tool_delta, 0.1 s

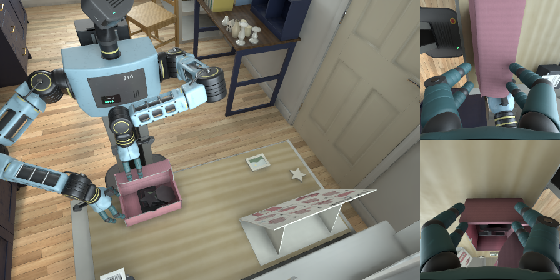R -286 962 436, 33 93 14, -39 0 92, 79, tips 19 -48 131, 19 48 131, -19 48 131, -19 -48 131. L -212 809 516, 5 99 -13, 38 -14 -92, 60, tips 19 38 131, 19 -38 131, -19 -37 131, -19 37 131. Base. Camera 1051, 6 77 63, 100 -8 0

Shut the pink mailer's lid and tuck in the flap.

R502501508500502500501t500500500i500500500m500503501r500499501 L500521520502500500501t500500500i500500500m500500500r500500500 B500500500
